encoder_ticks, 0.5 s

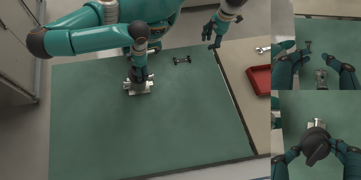R joints 124 86 -75 135 -64 89 -97, 339 -201 164, 0 0 -100, 99 -12 0, 63, tips 0 -41 145, 12 40 146, -12 40 146. L joints 143 69 -88 121 -56 86 63, 368 117 214, -1 -1 -100, 96 -27 0, 30, tips 0 24 145, 12 -23 146, -12 -23 147. Torso joints 415. Base. Camera 681 -364 833, -36 15 -92, 41 91 -1
3456,3028,1197,3586,1323,3066,950,63,0,-41,145,12,40,146,-12,40,146,3671,2838,1041,3424,1408,3026,2768,30,0,24,145,12,-23,146,-12,-23,147,415,0,0,2048

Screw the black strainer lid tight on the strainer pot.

3494,3039,1148,3588,1326,3044,1605,49,0,-13,138,12,17,142,-12,18,142,3670,2837,1041,3424,1408,3025,2769,30,0,24,145,12,-23,146,-12,-23,147,415,0,0,2048
